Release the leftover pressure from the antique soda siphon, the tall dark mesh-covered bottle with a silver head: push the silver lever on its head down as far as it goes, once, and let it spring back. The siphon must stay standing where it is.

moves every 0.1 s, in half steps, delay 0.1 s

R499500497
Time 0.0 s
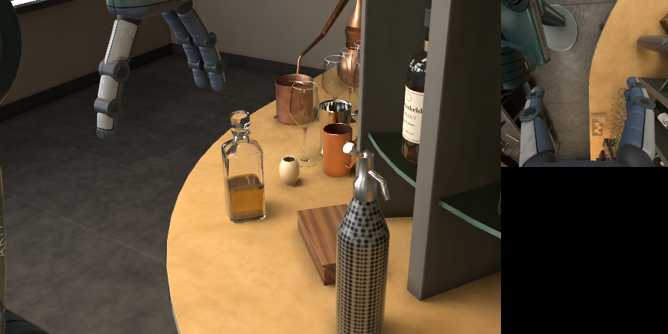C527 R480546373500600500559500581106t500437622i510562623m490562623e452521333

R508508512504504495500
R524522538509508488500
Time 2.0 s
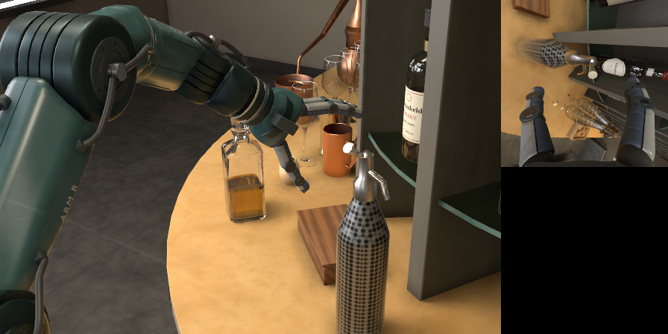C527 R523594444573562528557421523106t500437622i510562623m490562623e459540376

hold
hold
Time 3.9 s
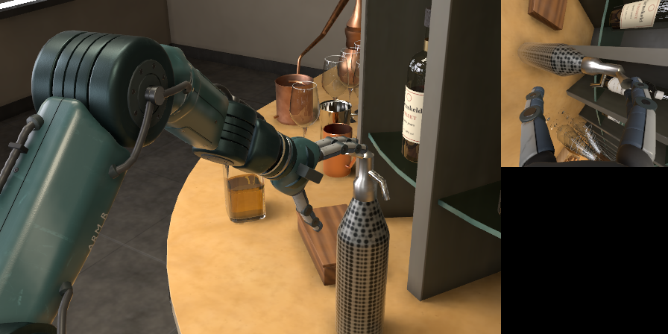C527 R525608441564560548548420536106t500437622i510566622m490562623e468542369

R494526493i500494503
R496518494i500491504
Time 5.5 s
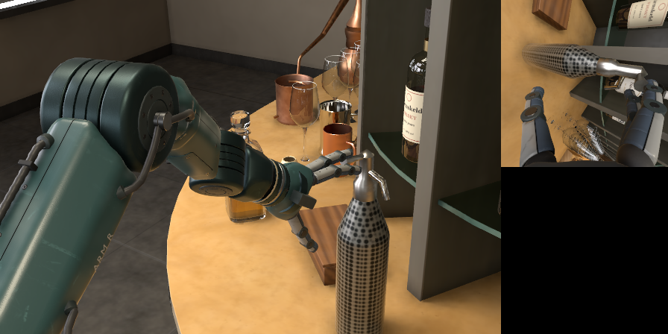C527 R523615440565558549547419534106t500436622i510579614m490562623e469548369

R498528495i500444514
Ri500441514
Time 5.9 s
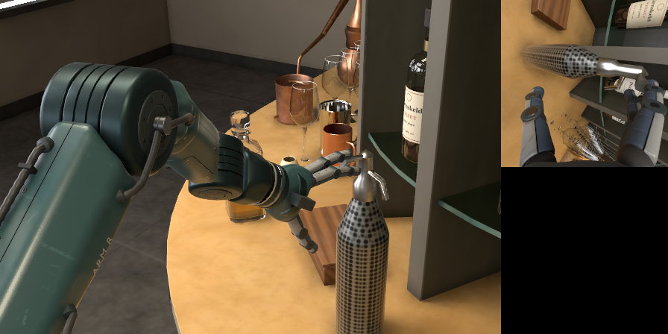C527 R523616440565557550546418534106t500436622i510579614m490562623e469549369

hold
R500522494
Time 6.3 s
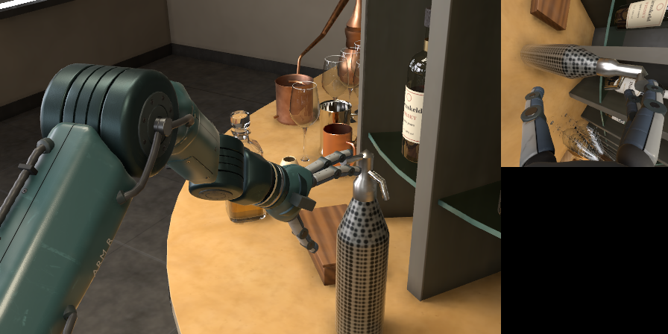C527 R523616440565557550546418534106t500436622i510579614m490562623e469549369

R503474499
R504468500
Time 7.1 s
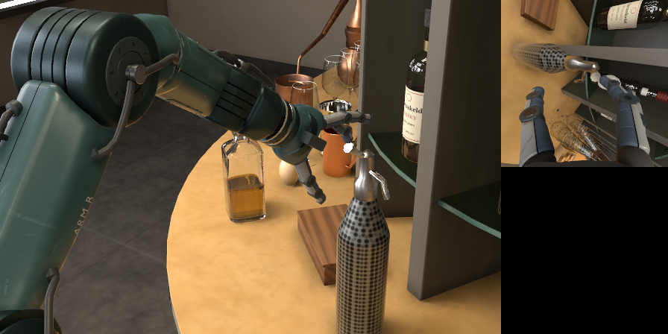C527 R526594442564560548548420536094t500436622i510527629m490562623e465537368

R448436458i500533495
R451458457i500529494
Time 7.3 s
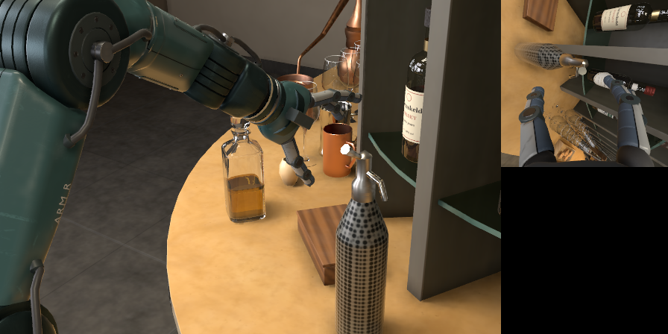C527 R521586439564560548548420536100t500436622i510540629m490562623e461532364

R471480471i500517495
R489494489i500508497
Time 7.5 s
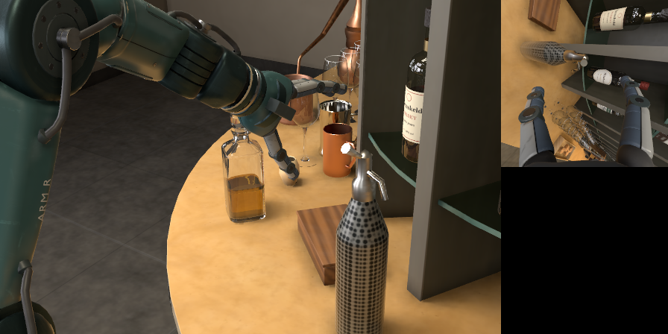C527 R516582434564560548548420536106t500436622i510557625m490562623e457528358

hold
hold
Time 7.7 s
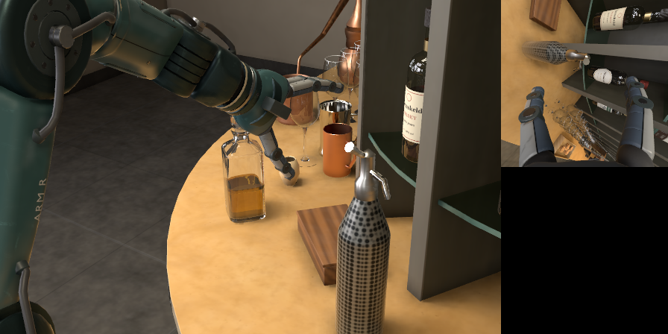C527 R515582434564560548548420536106t500436622i510562624m490562623e456527357

hold
hold
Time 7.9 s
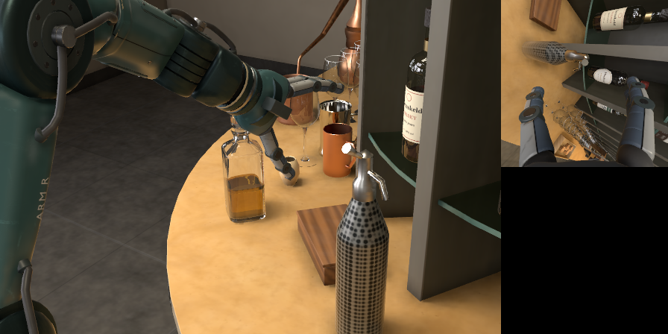C527 R515582434564560548548420536106t500436622i510562623m490562623e456527357

R500500496
hold
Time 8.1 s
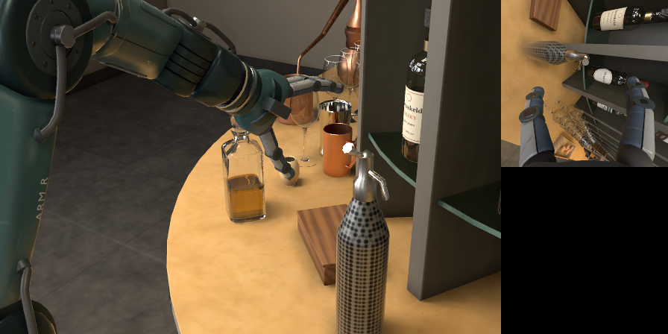C527 R515582434564560548548420536106t500436622i510563623m490562623e456527357

hold
hold
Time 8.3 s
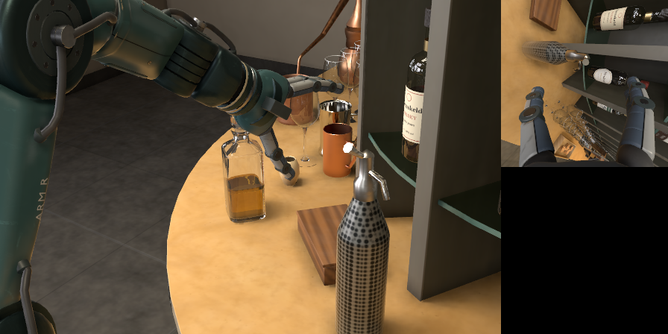C527 R515582434564560548548420536106t500436622i510563623m490562623e456527357

hold
hold
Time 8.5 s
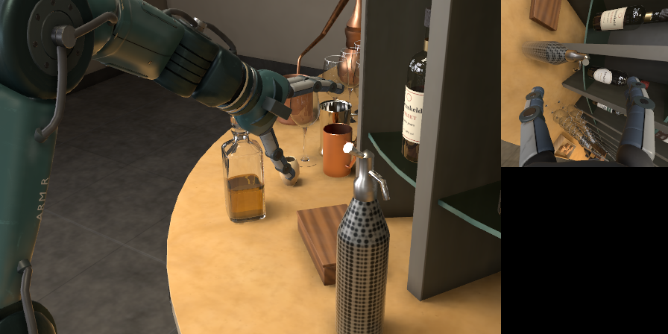C527 R515582434564560548548420536106t500436622i510563623m490562623e456527357

hold
hold
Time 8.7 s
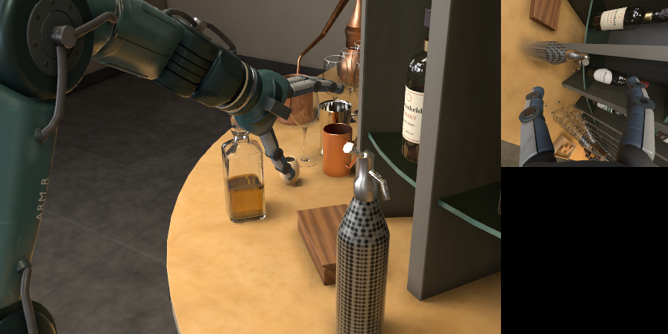C527 R515582434564560548548420536106t500436622i510563623m490562623e456527357

hold
hold
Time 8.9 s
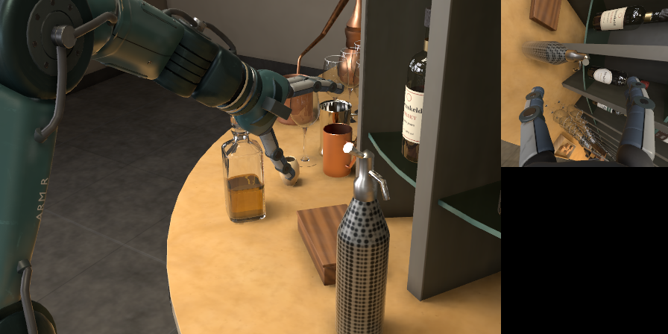C527 R515582434564560548548420536106t500436622i510563623m490562623e456527357

done
